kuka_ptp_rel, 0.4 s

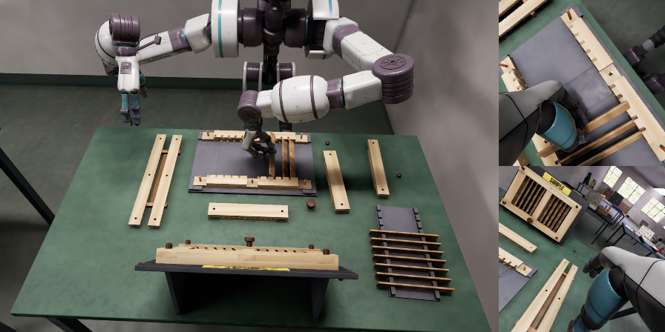R joints 32 70 38 133 78 -100 30, 501 -460 280, 0 0 -100, 100 0 0, 119, tips 21 -14 152, 30 130 154, 6 130 155. L joints 134 20 -108 120 94 -80 7, 498 -4 65, 1 71 -71, 0 71 71, 0, tips 21 -47 153, 34 -68 155, 9 -68 154. Torso joints 372. Base. Camera 1410 -53 1055, -64 -2 -76, -3 100 0

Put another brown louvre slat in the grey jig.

R: PTP_REL {A1 -0.03, A2 -0.07, A3 0.06, A4 -0.02, A5 -0.02, A6 -0.03, A7 -0.07}
L: PTP_REL {A1 -0.20, A2 0.67, A3 -0.01, A4 1.03, A5 -1.41, A6 0.98, A7 0.77}
L: GRIP(0.0)
